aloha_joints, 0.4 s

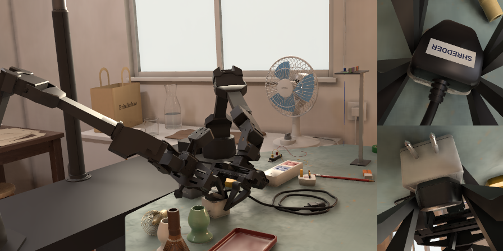R joints 41 25 97 -118 -28 97, 431 -35 55, 20 73 -65, -97 26 0, 49. L joints 43 43 68 46 51 99, 433 -25 20, -8 -67 -73, -99 15 -3, 56. Camera 1066 -839 424, -65 74 -19, 76 65 -6
[0.742, 0.755, 1.184, 0.795, 0.885, 1.726, 0.84, 0.713, 0.440, 1.686, -2.055, -0.496, 1.692, 0.74]

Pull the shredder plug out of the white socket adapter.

[0.742, 0.755, 1.185, 0.795, 0.885, 1.724, 0.78, 0.711, 0.440, 1.679, -2.073, -0.507, 1.718, 0.67]
